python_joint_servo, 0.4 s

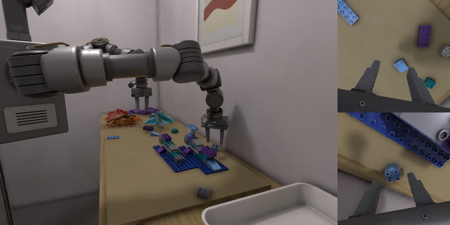R joints 97 28 -116 60 -61 14 102, 693 -326 61, 19 9 -98, -41 91 0, 49. L joints 114 7 -115 85 -70 25 82, 560 82 167, 0 0 -100, 100 7 0, 49. Torso joints 658. Base. Camera 23 -813 361, 62 76 -20, 77 -63 -1
right.servo_j([1.697, 0.494, -2.027, 1.054, -1.061, 0.251, 1.788])
right.gripper.move(0.049)
left.servo_j([1.985, 0.114, -2.004, 1.492, -1.224, 0.439, 1.436])
left.gripper.move(0.049)
torso.move(0.658)
base.move(0.000, 0.000, 0.000)

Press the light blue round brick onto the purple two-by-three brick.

right.servo_j([1.685, 0.491, -2.026, 1.047, -1.055, 0.249, 1.787])
left.servo_j([1.985, 0.114, -2.004, 1.491, -1.224, 0.440, 1.435])
base.move(0.000, 0.000, 0.001)
